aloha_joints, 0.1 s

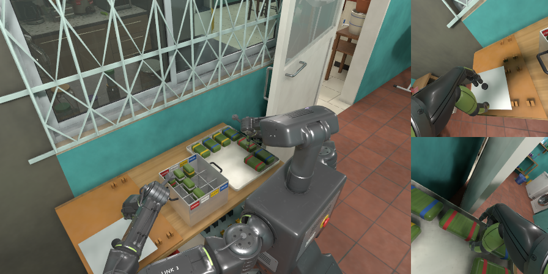R joints 78 60 -99 85 51 -87 131, 495 -488 60, 11 -1 -99, -10 -100 0, 39, tips 15 10 124, 15 83 125, 6 43 74, -10 40 66, -21 39 60. L joints 95 71 -91 132 56 -83 79, 432 282 218, 1 0 -100, -96 -28 -2, 50, tips 15 -14 124, 24 -79 125, 7 -79 125, -10 -40 66, -22 -39 60. Torso joints 337. Base. Camera -184 574 1089, 55 -56 -62, -72 -70 -1
[1.655, 1.235, -1.595, 2.295, 0.980, -1.451, 1.379, 0.52, 0.015, -0.014, 0.124, 0.024, -0.079, 0.125, 0.007, -0.079, 0.125, -0.010, -0.040, 0.066, -0.022, -0.039, 0.060, 1.361, 1.044, -1.733, 1.479, 0.896, -1.523, 2.290, 0.40, 0.015, 0.010, 0.124, 0.015, 0.083, 0.125, 0.006, 0.043, 0.074, -0.010, 0.040, 0.066, -0.021, 0.039, 0.060, 0.337, 0.000, 0.000, 0.000]

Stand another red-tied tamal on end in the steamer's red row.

[1.655, 1.235, -1.595, 2.295, 0.980, -1.451, 1.379, 0.52, 0.015, -0.014, 0.124, 0.024, -0.079, 0.125, 0.007, -0.079, 0.125, -0.010, -0.040, 0.066, -0.021, -0.039, 0.059, 1.339, 1.032, -1.735, 1.458, 0.888, -1.503, 2.297, 0.40, 0.015, 0.010, 0.124, 0.015, 0.084, 0.125, 0.006, 0.044, 0.073, -0.010, 0.040, 0.066, -0.021, 0.039, 0.060, 0.337, 0.000, 0.000, 0.000]
